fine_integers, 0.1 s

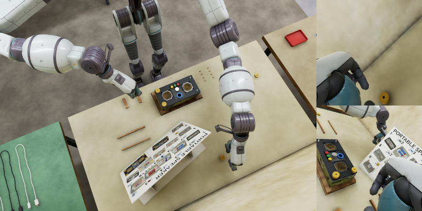R 438 -237 193, -1 0 -100, 83 55 0, 15, tips 24 34 133, 26 83 135, 9 55 92. L 906 90 44, 0 0 -100, -96 27 0, 14, tips 24 -34 133, 26 -83 135, 8 -54 93. Base. Camera 861 -262 1185, -29 12 -95, 41 91 -1
43844,-23707,19318,-14865,-27630,51,1479,2403,3353,13306,2571,8278,13491,893,5467,9236,90649,8963,4360,-18901,25026,17,1437,2425,-3371,13306,2579,-8265,13508,843,-5431,9287,0,0,0

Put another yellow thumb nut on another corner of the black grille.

43853,-23749,19285,-14864,-27625,44,1429,2385,3338,13304,2626,8298,13486,894,5468,9248,90536,8466,3860,-18900,25014,-3,1476,2417,-3322,13302,2601,-8260,13572,841,-5431,9226,4,-15,-1
